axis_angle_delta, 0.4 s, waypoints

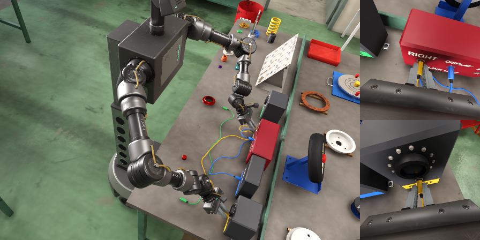R 619 -396 71, 71 0 -71, 1 -100 1, 13. L 615 178 71, 71 1 -70, 1 -100 0, 13. Base. Camera 518 -983 1255, -19 63 -75, 91 40 11

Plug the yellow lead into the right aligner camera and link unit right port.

right position: 2.1 0.0 0.0; rotation: 0.08 -0.96 -0.27 0.8; gripper: 0.0
left position: 1.8 0.0 -0.1; rotation: -0.06 -0.83 0.56 0.5; gripper: 0.0
